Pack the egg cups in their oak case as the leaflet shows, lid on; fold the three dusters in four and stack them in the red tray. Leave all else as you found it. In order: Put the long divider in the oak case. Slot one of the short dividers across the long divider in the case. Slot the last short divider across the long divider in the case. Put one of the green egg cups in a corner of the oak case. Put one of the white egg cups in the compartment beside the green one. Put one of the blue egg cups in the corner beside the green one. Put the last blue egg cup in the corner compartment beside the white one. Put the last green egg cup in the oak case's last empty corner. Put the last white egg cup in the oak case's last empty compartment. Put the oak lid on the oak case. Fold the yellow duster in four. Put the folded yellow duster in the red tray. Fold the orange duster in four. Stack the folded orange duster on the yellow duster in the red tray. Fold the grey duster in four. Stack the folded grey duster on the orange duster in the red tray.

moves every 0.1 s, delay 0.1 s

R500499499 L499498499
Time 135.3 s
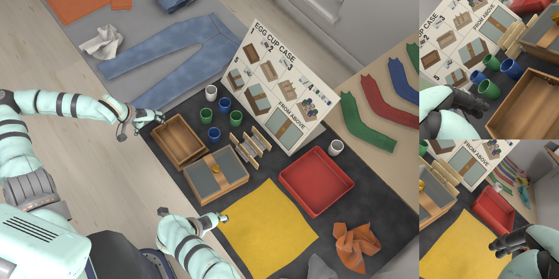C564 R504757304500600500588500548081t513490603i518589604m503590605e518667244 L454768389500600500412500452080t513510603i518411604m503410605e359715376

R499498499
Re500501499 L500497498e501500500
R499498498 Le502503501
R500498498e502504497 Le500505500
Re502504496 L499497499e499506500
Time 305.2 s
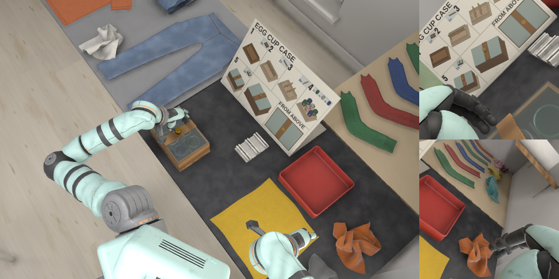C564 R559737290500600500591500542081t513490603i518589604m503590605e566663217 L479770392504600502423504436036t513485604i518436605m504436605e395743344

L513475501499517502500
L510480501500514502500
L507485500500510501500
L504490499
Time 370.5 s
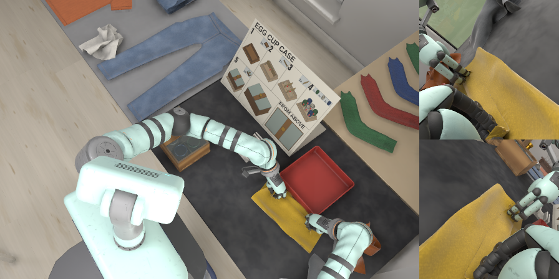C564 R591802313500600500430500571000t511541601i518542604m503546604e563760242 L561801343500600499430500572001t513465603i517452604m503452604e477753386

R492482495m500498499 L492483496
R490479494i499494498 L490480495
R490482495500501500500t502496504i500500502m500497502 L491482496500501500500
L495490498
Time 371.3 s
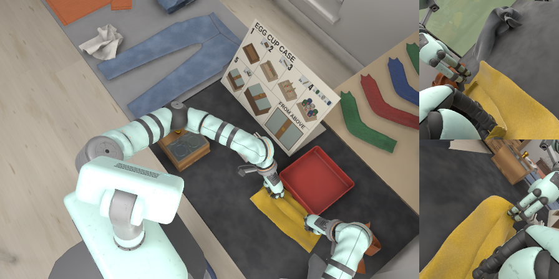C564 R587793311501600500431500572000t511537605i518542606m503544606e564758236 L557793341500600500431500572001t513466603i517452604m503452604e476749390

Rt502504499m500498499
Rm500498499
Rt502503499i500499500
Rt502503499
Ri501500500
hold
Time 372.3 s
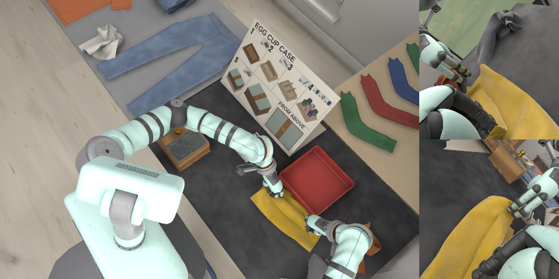C564 R586790309501600500435500576000t511535604i519543606m504544606e565757233 L555789340500600500431500572001t513466603i517452604m503452604e475747391

R498483490500508500500t501494500i501509501m500505500 L490474497
R498485492500508501500t501498500i499503500m500501500 L490473497500501500500
R496488493500508501500t500494500i499506500m500506500 L490474497
R495489493501508501500t500498500i499502499m500502500 L490474498500501500500
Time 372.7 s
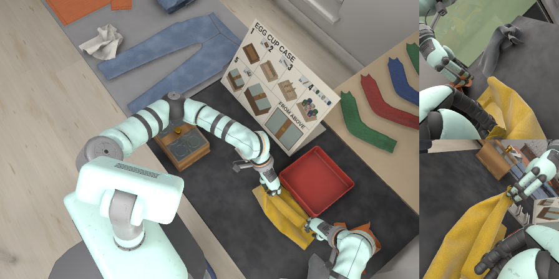C564 R586784306500600500443500582006t512530604i519549606m504548605e565755228 L552779339501600500432500573001t513466603i517452604m503452604e475743394

R493489493503508501500t501494500i499505500m500507500 L490474498
R491491493504508501500t501499500i500501500m500502500 L490473497500502501500
R490492493504508502500t501494500i500506500m500507500 L491473498
R489493492504507502500t500499500i500501500m500501500 L493473499500502500500
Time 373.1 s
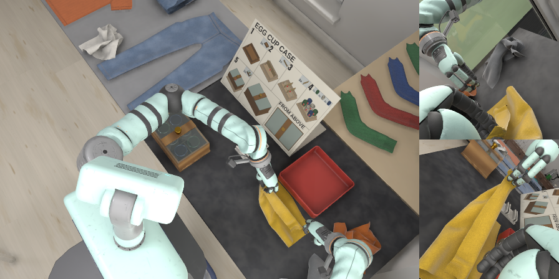C564 R583781303499600505454495589015t513525604i518553606m504553605e563755220 L548768338500600500433500574001t513466603i517452604m503452604e475736397

R488494493504507501500t500494500i500506500m500506500 L493473498
R488495494504508501500t500499500i500501500m500501500 L493473499500502500500
R488496494504508502500t500493500i500506500m500506500 L493473499
R488496494504507502500t500499500i500501500m500501500 L493473498500502500500
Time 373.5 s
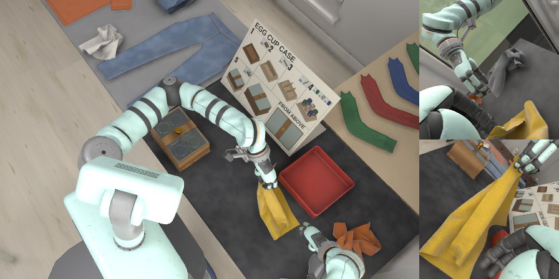C564 R578779300498599511465489593024t513521604i518557605m504558606e559757213 L545756337501600500435500576001t513466603i517452604m503452604e475728399

R488496494504507502500t500494500i500506500m500506500 L493473499
R488496494504507501500t500499500i500501500m500501500e487509490 L492473499499501501500
R488496495504507501500t500494500i500506500m500506500 L492473498500502501500
R489496495504508502500t500499500i500501500m500501500 L493473498500502500500
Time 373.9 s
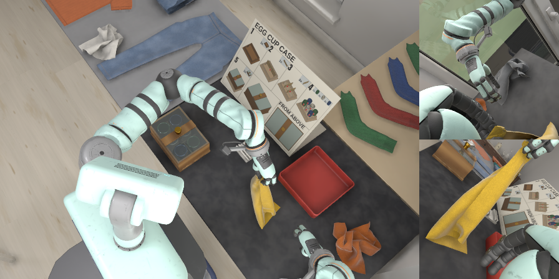C564 R573778297497598518476482595032t513517604i518562606m504562606e553760206 L543745337500600500437500577001t513466603i517452604m503452604e475721400

R489496494504508502500t500494500i500506500m500506500 L493473499500502500500
R489496494504507501500t500499500i500501500m500500499 L493473499
R490496496503506501500t500494500i500506500m500505500 L494478499500501500500
R492497497502504501500t500490500i500510500m500510500 L495484499
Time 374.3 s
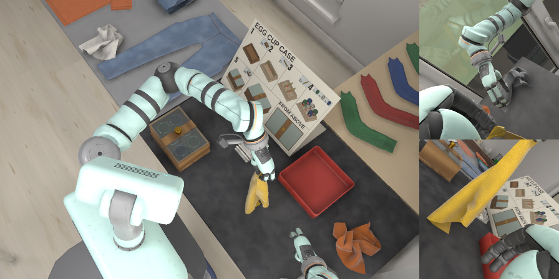C564 R569776295497597524489476596041t512513604i518566606m503566605e546763200 L540733336500600500439500579001t513466603i517452604m503452604e475711400

R496498499501502500500t500490500 L497491500
R498498500501501500500m500506500
hold
hold
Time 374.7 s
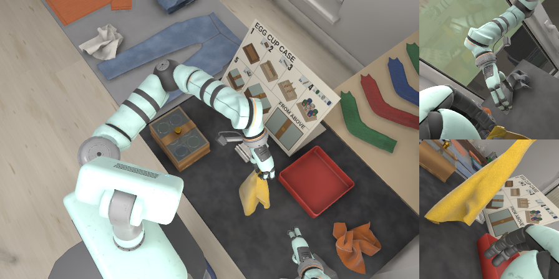C564 R568776294498597526491474596059t512504604i518576606m503575605e545764199 L540731336500600500439500579001t513466603i517452604m503452604e475710400

L498498500
hold
R499499500
hold
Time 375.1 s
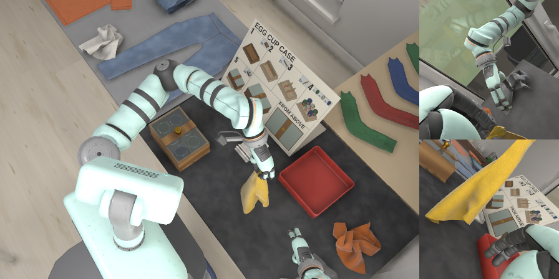C564 R568776294498597526491474596060t512503604i518576606m503575605e545764199 L540731336500600500439500579001t513466603i517452604m503452604e475710400

hold
hold
hold
hold
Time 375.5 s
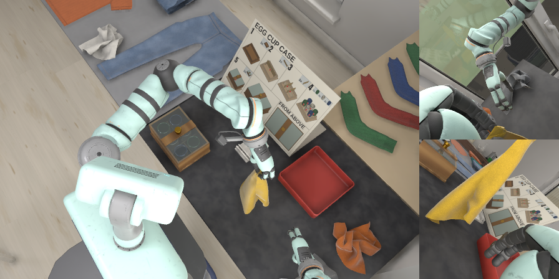C564 R568776294498597526491474596060t512503604i518576606m503575605e544764199 L540731336500600500439500579001t513466603i517452604m503452604e475710400

hold
hold
hold
hold
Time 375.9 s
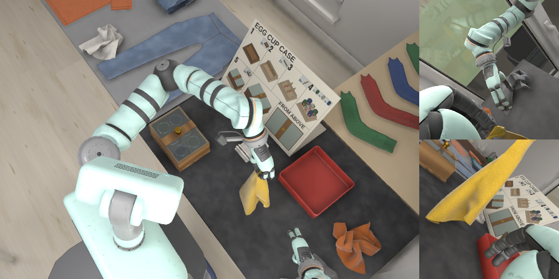C564 R568776294498597526491474596060t512503604i518576606m503575605e545764199 L540731336500600500439500579001t513466603i517452604m503452604e475710400

hold
hold
hold
hold
